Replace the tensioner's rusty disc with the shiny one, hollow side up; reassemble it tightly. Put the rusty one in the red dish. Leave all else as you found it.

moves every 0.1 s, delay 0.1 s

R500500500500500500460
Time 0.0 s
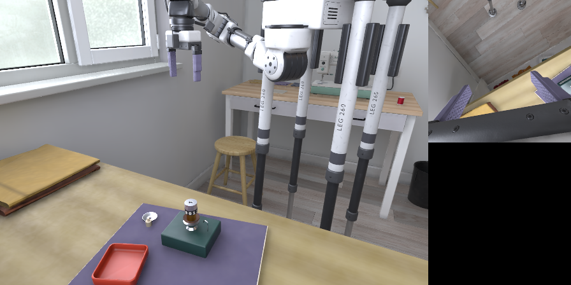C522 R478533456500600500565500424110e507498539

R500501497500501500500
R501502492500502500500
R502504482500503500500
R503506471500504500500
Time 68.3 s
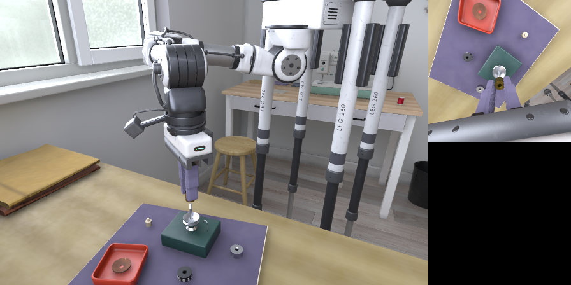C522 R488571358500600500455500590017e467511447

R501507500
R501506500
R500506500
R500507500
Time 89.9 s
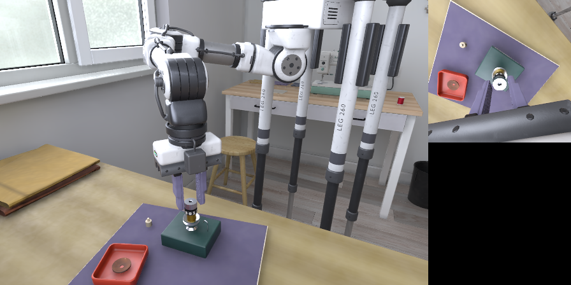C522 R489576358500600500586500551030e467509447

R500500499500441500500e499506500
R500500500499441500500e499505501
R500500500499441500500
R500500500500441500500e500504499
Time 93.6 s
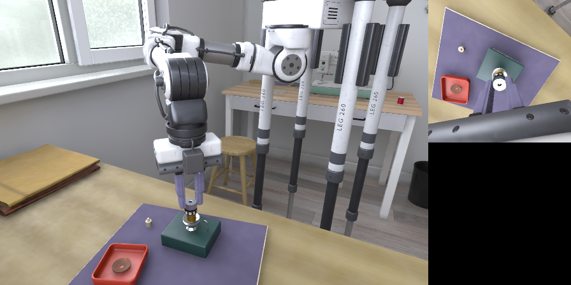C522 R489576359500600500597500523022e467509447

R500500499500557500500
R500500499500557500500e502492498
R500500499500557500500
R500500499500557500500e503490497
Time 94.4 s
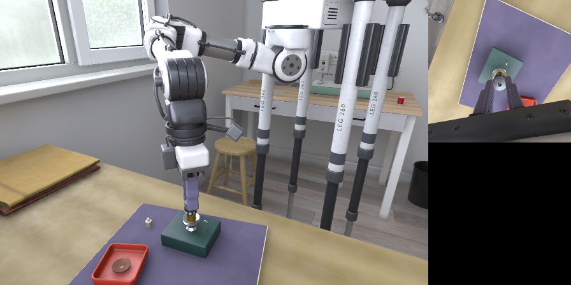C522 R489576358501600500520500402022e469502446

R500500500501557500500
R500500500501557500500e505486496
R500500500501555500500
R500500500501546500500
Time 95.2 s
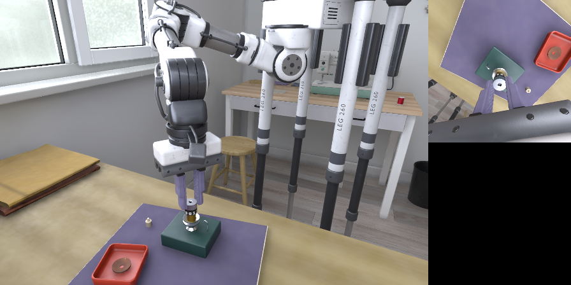C522 R489576358500600500411500455022e471494445

hold
hold
R500500500500500499510
R500500500500500499508
hold
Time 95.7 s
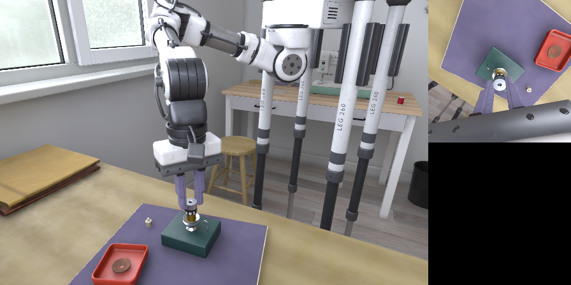C522 R489576358500600500410500456022e472494445

hold
hold
hold
R500500500500498500500
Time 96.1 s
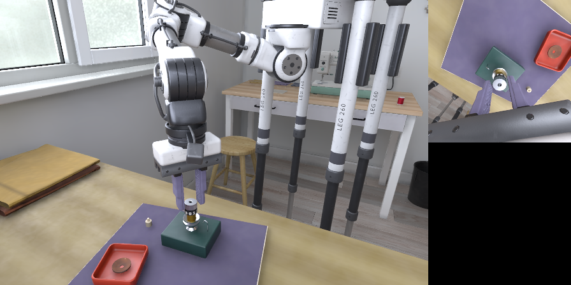C522 R489576358500600500410500456030e471494445

R500500500500489500500
R500500500500477500500
R500500500500462500500e497509501
R500500500499450500500e497509501
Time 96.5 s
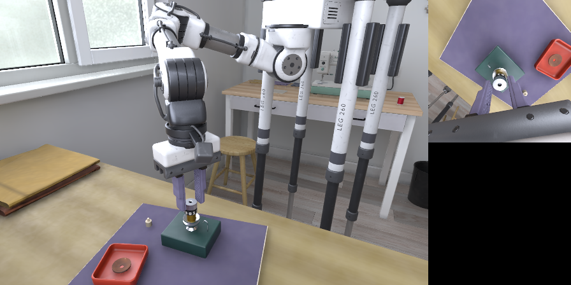C522 R489576358500600500422500437030e471495445

R500500500499444500500
R500500500499443500500e497510501
R500500500500443500500
R500500500500443500500e497510502
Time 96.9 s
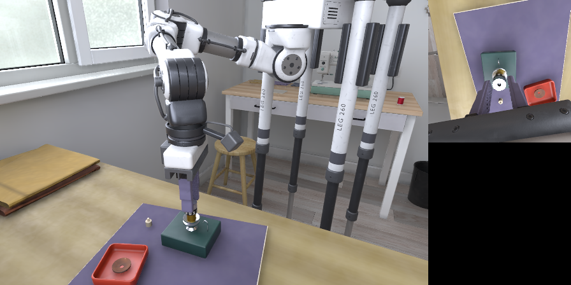C522 R489576358500600500489500401030e469499446

R500500500500444500500
R500500500499444500500e498509500
R500500500499443500500
R499500500500443500500e498507502
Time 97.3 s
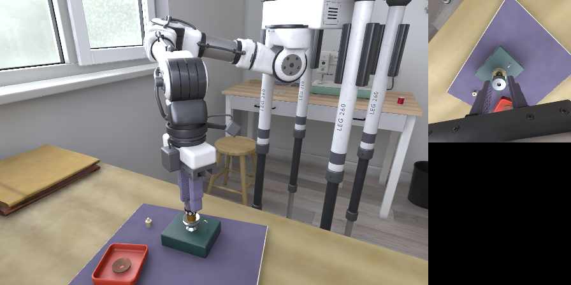C522 R489576358500600500563500422030e468504446

R500500500500443500500
R500500500500443500500e499506500
R500501500500443499500
R500500500500443499500e499506500
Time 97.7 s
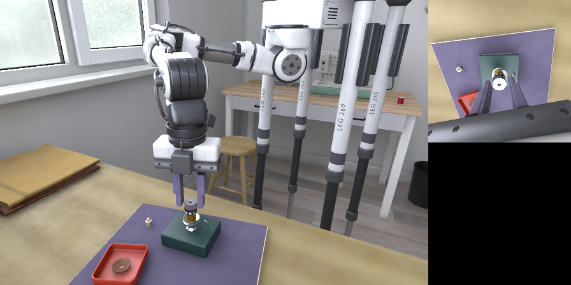C522 R489576358500600500600500492030e468507446

R500500500499443500500
R500500500499443500500e499504501
R500500500499443500500
R500500500499443500500e500503499
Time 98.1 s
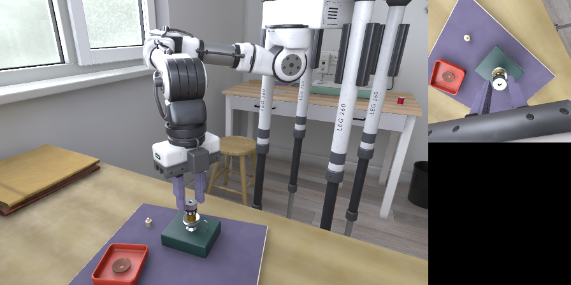C522 R489576358500600500575500566030e467510447

R500500500500444500500
R500500500500444500500e500504498
R500500500499443500500
R500500500499443500500e499504502
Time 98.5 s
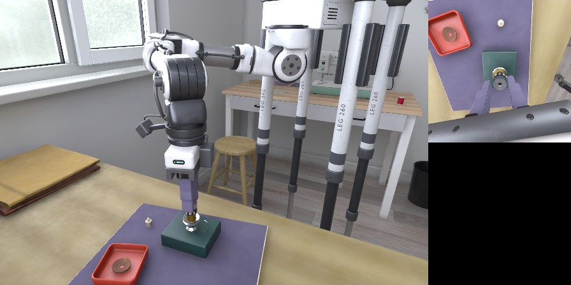C522 R489576358500600500505500600030e467512446

R500500500499443500500
R500500500500443500500e500503499
R500500500500443500500
R500500500500443500500e500503499
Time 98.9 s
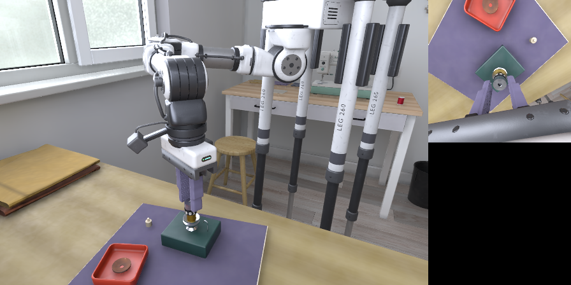C522 R489576358500600500432500573030e467514447

R500500500499443499500
R500500500499445500500e500501500
R500500500499455500500
R500500500500467500500
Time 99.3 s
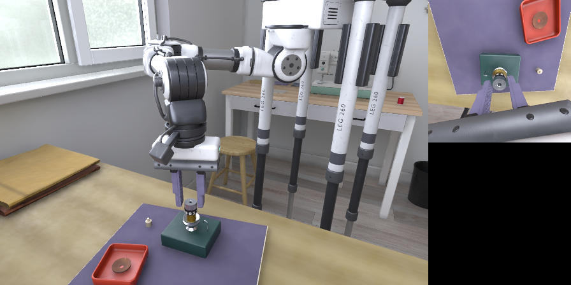C522 R489576358500600500400500504030e466516447

R500500500500482500500
R500500500500493500500
hold
R500500500500500500486
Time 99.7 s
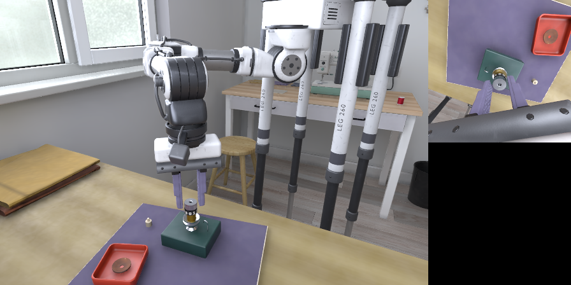C522 R489576358500600500402500481030e466517447

hold
hold
hold
R500500500500502500500
R500500500500511500500
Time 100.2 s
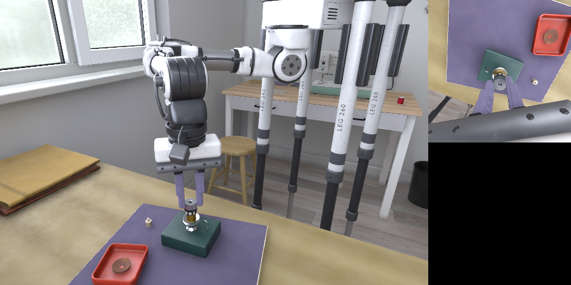C522 R489576358500600500402500481022e466517447

R500500500500523500492e500496501
R500500500500538500500
R500500500501550500500e500496501
R500500500501556500500
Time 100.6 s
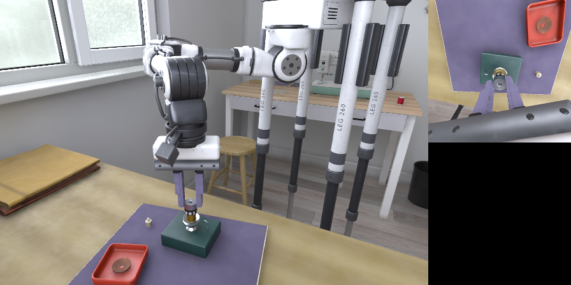C522 R489576358500600500401500511022e466516447

R500500500501557500500e501494498
R500500500501556500500
R500500500501556500500e501494498
R500500500501557500500
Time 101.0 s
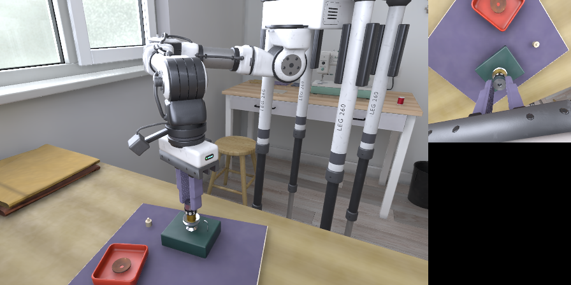C522 R489576358500600500438501579022e467515447

R500500500501557500500e501495498
R500500500501557500500
R500500500502557500500e501493499
R500500500502557500500
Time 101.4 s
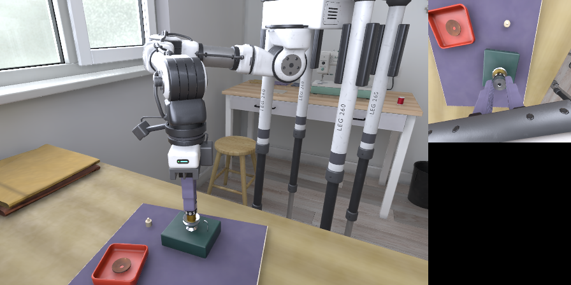C522 R489576358500600499513501599022e467513447

R500500500502557500500e502491496
R500500499501557500500
R500500499501557500500e502491497
R500500499501557499500
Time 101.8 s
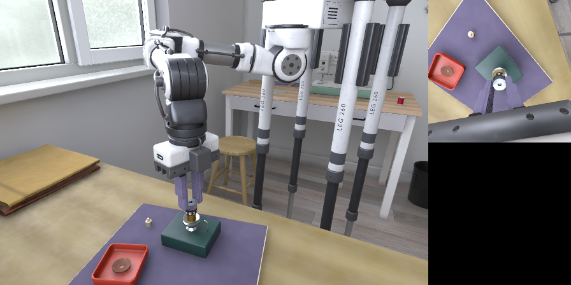C522 R489576358500600499581501559022e467510447

R500500499501557499500e502492497
R500500499501557499500
R500500499501557500500
R500500499500557500500e502493498
